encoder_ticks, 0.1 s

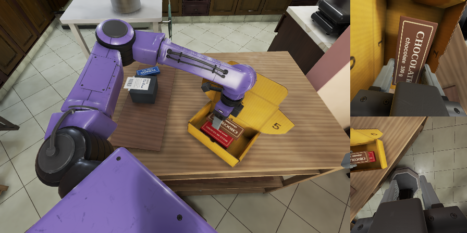R joints 121 55 98 124 -21 -129 119, 377 -164 1171, 20 0 -98, 0 -100 0, 46. L joints 104 39 71 107 -55 -93 0, 470 122 935, 0 0 -100, -100 5 0, 57. Torso joints 748. Base. Head 40 56. Camera 104 46 1452, 43 35 -83, 64 -77 0
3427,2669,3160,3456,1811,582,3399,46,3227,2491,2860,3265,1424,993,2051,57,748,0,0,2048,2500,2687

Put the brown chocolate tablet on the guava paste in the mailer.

3427,2669,3160,3456,1811,582,3399,46,3204,2487,2851,3261,1391,1017,2044,52,748,0,0,2048,2499,2687
